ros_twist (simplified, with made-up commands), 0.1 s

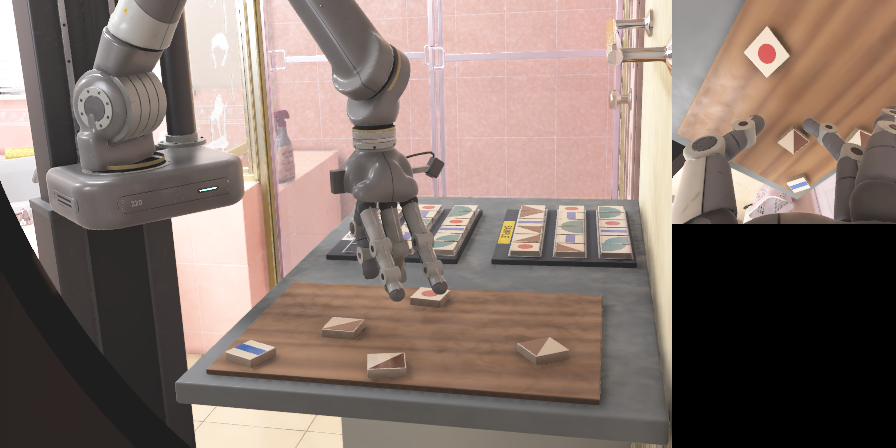R 520 177 77, 2 -1 -100, 97 -25 2, 52, tips 0 -39 176, 30 123 159, 0 37 178, -30 125 157. Base. Camera 1471 -527 472, -80 53 -26, 57 82 -6

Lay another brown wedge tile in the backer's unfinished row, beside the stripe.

twist: {linear: {x: 0.196, y: -0.151, z: -0.002}, angular: {x: 0.06, y: 0.00, z: -0.47}}
gripper: {position: 0.053}
thumb: {thumb_x: 0.000, thumb_y: 0.000, thumb_z: 0.000}
index: {index_x: 0.000, index_y: 0.000, index_z: 0.000}
middle: {middle_x: 0.000, middle_y: 0.000, middle_z: 0.000}
ring: {ring_x: 0.000, ring_y: 0.000, ring_z: 0.000}
cmd_vel: {linear: {x: 0.000, y: 0.000}, angular: {z: 0.00}}
